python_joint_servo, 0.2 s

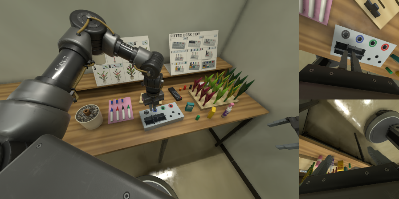R joints 97 54 -109 67 -72 33 16, 559 -453 133, 0 42 -91, -100 0 0, 110. L joints 108 20 -120 109 -62 9 41, 494 159 130, 0 0 -100, 70 -71 1, 11. Torso joints 673. Base. Head 22 47. Camera 124 29 628, 63 25 -73, 37 -93 0
right.servo_j([1.685, 0.936, -1.898, 1.166, -1.263, 0.578, 0.279])
right.gripper.move(0.110)
left.servo_j([1.889, 0.342, -2.098, 1.897, -1.081, 0.152, 0.722])
left.gripper.move(0.011)
torso.move(0.673)
base.move(0.000, 0.000, 0.000)
head.move(0.382, 0.821)

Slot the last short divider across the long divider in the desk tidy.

right.servo_j([1.686, 0.935, -1.899, 1.164, -1.264, 0.579, 0.278])
left.servo_j([1.921, 0.358, -2.091, 1.786, -1.105, 0.241, 0.835])
left.gripper.move(0.013)
head.move(0.381, 0.820)
